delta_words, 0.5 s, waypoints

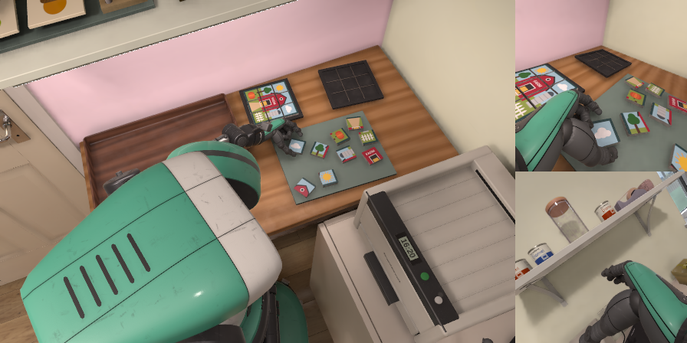R 364 718 48, 57 15 81, 81 -26 -52, 96, tips 15 -12 123, 21 106 124, 4 106 125, -13 107 122, -28 104 102. L 41 1066 704, 67 70 -23, -32 0 -95, 40, tips 15 -9 125, 15 -85 125, 6 -43 74, -10 -40 66, -21 -39 59. Base. Camera 1096, -6 87 49, 100 7 0

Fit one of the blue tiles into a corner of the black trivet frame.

R right 0t500500500 L down 10 open 1t500500500i500500500m500500500r500500499l500500500 B500500500
